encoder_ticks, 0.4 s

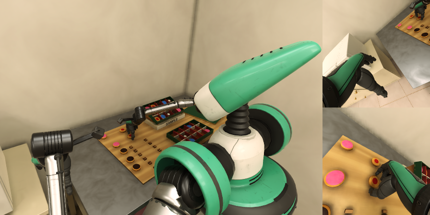R joints 100 9 -109 65 60 -62 82, 665 -5 25, 0 0 -100, 98 -20 0, 31, tips 15 15 124, 15 79 125, 7 44 74, -10 40 66, -22 39 60. L joints -26 60 77 132 85 -97 13, 334 428 247, 0 0 -100, -100 0 0, 96, tips 15 12 123, 21 -106 124, 4 -106 125, -13 -107 122, -28 -104 102. Torso joints 204. Base. Camera -135 485 689, 66 -60 -45, -65 -76 6
3187,2151,811,2787,2727,1339,2976,31,15,15,124,15,79,125,7,44,74,-10,40,66,-22,39,60,1753,2730,2925,3555,3016,943,2197,96,15,12,123,21,-106,124,4,-106,125,-13,-107,122,-28,-104,102,204,0,0,2048

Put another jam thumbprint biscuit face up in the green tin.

3187,2151,811,2788,2728,1342,2972,24,15,17,124,15,76,125,7,44,74,-10,40,66,-21,39,60,1753,2731,2924,3555,3016,943,2197,96,15,12,123,21,-106,124,4,-106,125,-13,-107,122,-28,-104,102,204,0,0,2048
